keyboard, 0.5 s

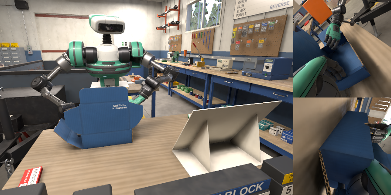R -299 410 699, 22 48 -85, 98 -7 21, 0, tips 19 36 107, 20 52 108, 7 45 62, -11 43 56, -22 42 51. L -77 356 804, -2 100 0, 96 2 28, 29, tips 15 -25 124, 21 -69 125, 4 -69 125, -12 -70 121, -27 -72 109. Base. Camera 1252, 0 29 96, 100 0 0

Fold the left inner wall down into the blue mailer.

R> a6 r57 w15 i14 j3 z14 thumb -1 -13 0 index -2 17 -1 middle 0 -2 7 ring 1 -3 3 little 1 -2 5 L> f7
